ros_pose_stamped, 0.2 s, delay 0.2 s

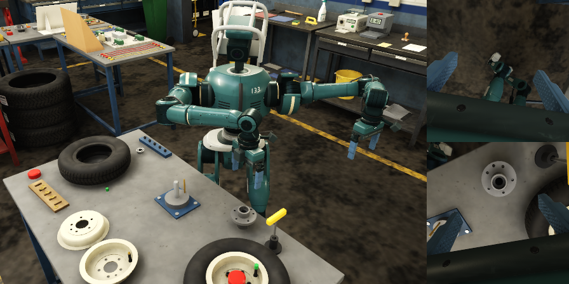R 495 -6 228, 0 0 -100, 85 53 0, 110. L 373 429 245, 0 0 -100, 52 -85 0, 110. Base. Camera 1402 -141 922, -85 2 -53, 2 100 1
right_pose: {position: {x: 0.4952, y: -0.0062, z: 0.2276}, orientation: {x: -0.484, y: -0.875, z: 0.000, w: 0.000}}
right_gripper: {position: 0.1100}
left_pose: {position: {x: 0.3731, y: 0.4286, z: 0.2448}, orientation: {x: -0.962, y: -0.271, z: -0.001, w: 0.001}}
left_gripper: {position: 0.1100}
base: {forward: 0.0000, left: 0.0000, turn_left: 0.000}

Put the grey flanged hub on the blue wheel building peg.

right_pose: {position: {x: 0.4963, y: -0.0016, z: 0.1715}, orientation: {x: -0.594, y: -0.804, z: 0.000, w: 0.001}}
right_gripper: {position: 0.0642}
left_pose: {position: {x: 0.3732, y: 0.4283, z: 0.2449}, orientation: {x: -0.963, y: -0.271, z: 0.000, w: 0.001}}
base: {forward: 0.0000, left: 0.0001, turn_left: 0.000}
